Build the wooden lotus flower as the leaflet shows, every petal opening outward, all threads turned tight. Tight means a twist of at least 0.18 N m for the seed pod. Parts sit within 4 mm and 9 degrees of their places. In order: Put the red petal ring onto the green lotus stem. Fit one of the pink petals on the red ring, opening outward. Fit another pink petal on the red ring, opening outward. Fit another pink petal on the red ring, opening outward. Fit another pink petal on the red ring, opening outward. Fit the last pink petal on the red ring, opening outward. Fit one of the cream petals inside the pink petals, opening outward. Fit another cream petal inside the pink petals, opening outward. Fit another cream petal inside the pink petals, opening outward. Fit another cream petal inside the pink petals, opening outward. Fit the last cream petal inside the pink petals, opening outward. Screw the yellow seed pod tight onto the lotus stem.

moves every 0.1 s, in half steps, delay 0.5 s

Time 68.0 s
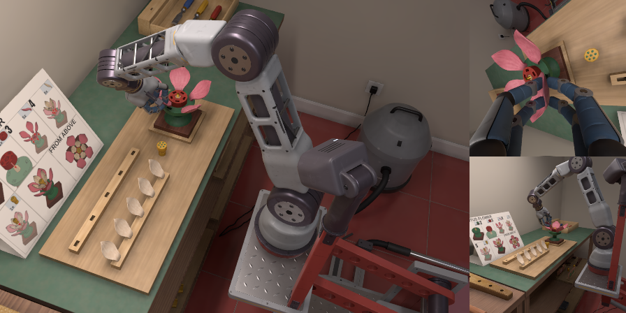C551 R466740491535583544447556436000t518489646i518505646m482506646r482490646e518638430

hold
R500502500
R500508500
R502512502498500500500
R502512502
R500510502
R498512500
R500512500
R500512500
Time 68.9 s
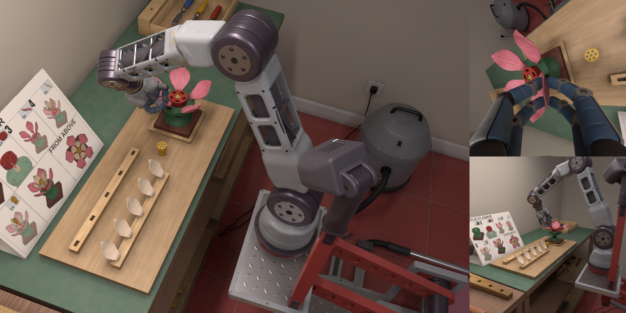C551 R466741491535583544447556436000t518489646i518505646m482506646r482490646e518638431

R500512500
R500512500
R500510500
Rt500513494m500486494
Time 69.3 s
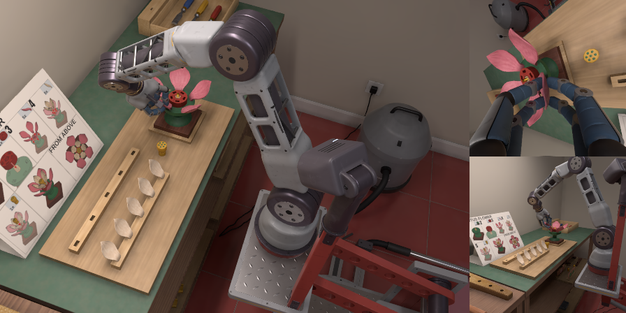C551 R466743491535583543447556436000t518489646i518505646m482506646r482490646e517639431

hold
hold
Rt500507497i500489495m500492497r500510496
Rt501500500i500499500m500499500r500500501
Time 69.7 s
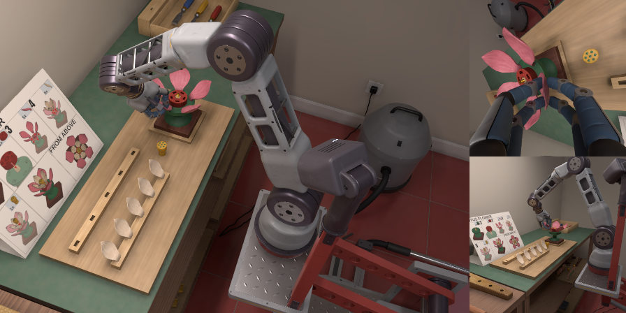C551 R466746491535583543447556436000t518489646i518505646m482506646r482490646e516639432

Rt500499500i500501500m500501500r500499500
hold
Rt500500499i500501499m500501499r500500499
Rt500499499r500499499
Rt500495500i500505500m500505500r500495500
Rt500494500i500510500m500508500r500494500
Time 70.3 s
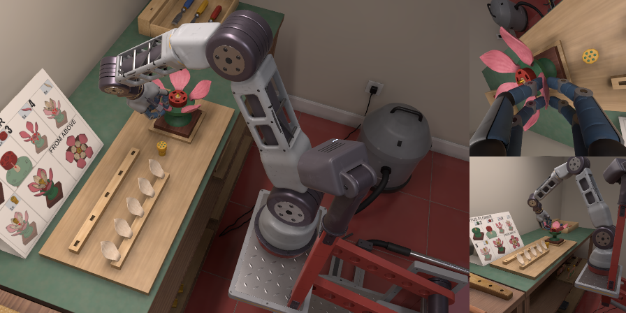C551 R466746491535583543447556436003t518487647i518507646m482508647r482489647e516639432

Rt500497501i500509501r500496501
hold
R497492494t500502500i500502500
R490476488m500500501
R484456479500502500500
R483440473500506500500
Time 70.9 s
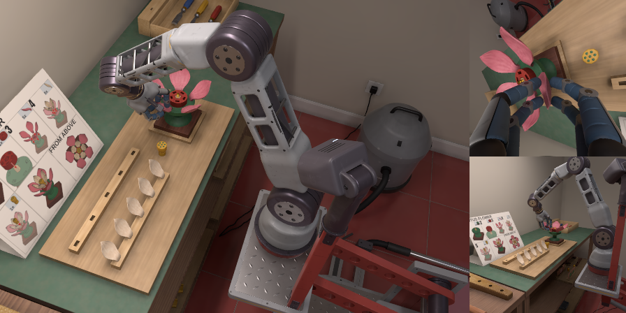C551 R466746491535583543447556436017t518482646i518515646m482515646r482484646e516639432

R486450458498524502500
R493482440495554505500
R496516425493576507500
R499528421493586507500
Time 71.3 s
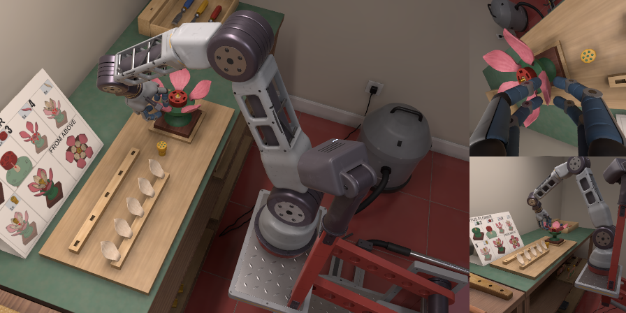C551 R464742489535583543447556436017t518483646i518517646m482517647r482483647e517639430

R499534419494588509500
R499538419496588509500
R502542426498582509500
R502546436497568507500
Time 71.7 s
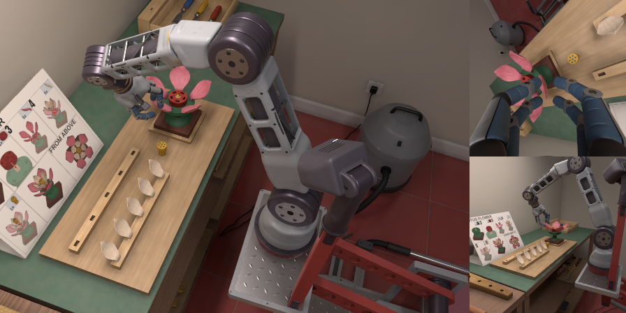C551 R462737477543585529428552454017t518484646i518517646m482516647r482483647e514639429

R503548453497554507500
R501550465499538506500
R500548478501526504500
R500546488
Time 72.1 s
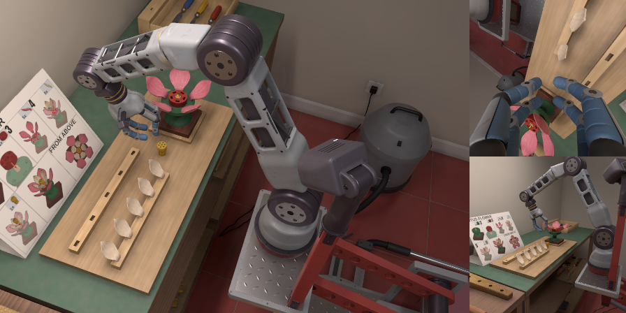C551 R462744460547588500412547502017t518484646i518517646m482516647r482483647e511642431

R499536496498506500500
hold
R500504500
hold
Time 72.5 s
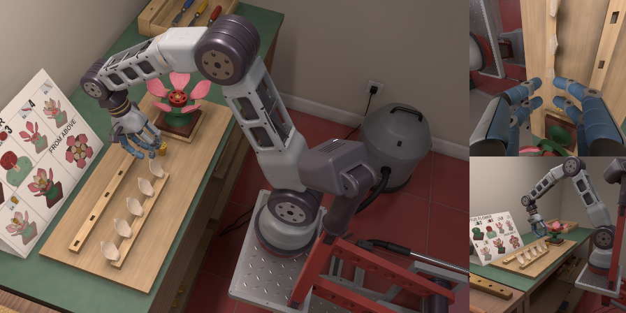C551 R462754452541590487414543528017t518484646i518517646m482516647r482483647e509643432

hold
hold
hold
hold
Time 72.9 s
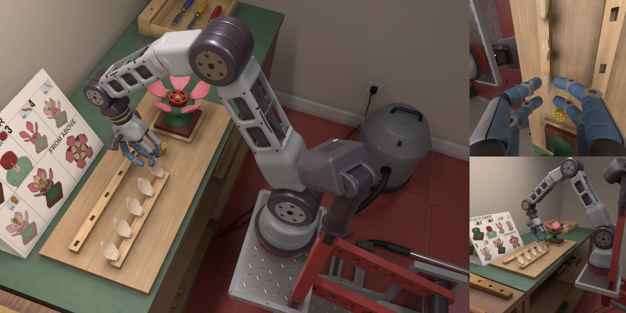C551 R462758452541590485415544530017t518484646i518517646m482516647r482483647e507644433

R504512499
R508524500
R512534500
R514534497m500497500r500503500
R513532495t500504501i500496501m500494500r500506500
R511526496
Rt500505500i500496500m500494499r500506499
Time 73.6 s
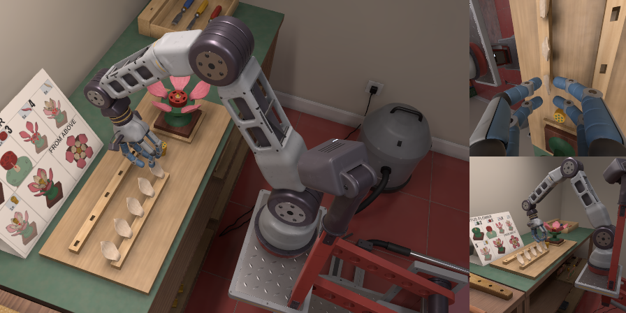C551 R463761452541590485415544529017t518484646i518517646m482516647r482483647e507645433

R502506500t500506500i500494500m500494500r500506500
Rt500506500i500494500m500494500r500506500
Rt500503500m500495500r500501500
Rt500500499i500494499m500500499r500500499
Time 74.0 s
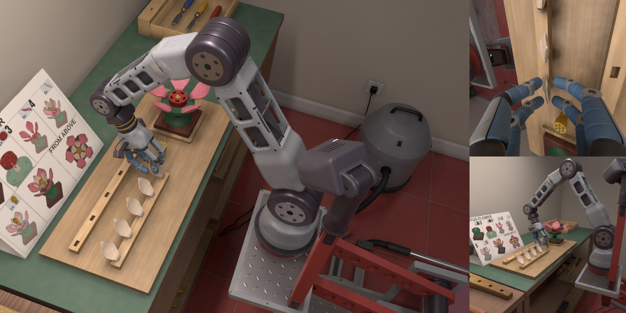C551 R466767451541590485415544529012t518486647i518514647m482512647r482488647e505646434

Rt500507497i500493497m500491496r500509496
Rt500512494i500487493m500484492r500518492
Rt500517492i500483490m500478489r500523489
R500498500
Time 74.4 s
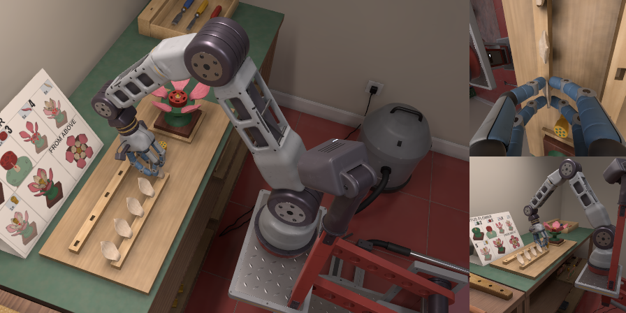C551 R466767451541590485415544529002t518491648i518509647m482508648r482491648e505646434

R498488500t500515493i500483491
R498476500
R498464500
R498454502
R500432508500504500500
R506414519500514502500
